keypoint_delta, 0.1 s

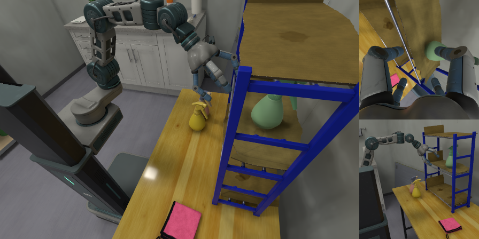R 119 354 481, 58 71 -39, 2 -49 -87, 105, tips 0 -62 157, 62 0 158, 0 62 157, -62 0 157. Camera 771, -5 73 68, 100 7 0

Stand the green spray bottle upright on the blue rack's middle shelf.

R467495522498500495498505503t500500500i501500500m500501500r500500500
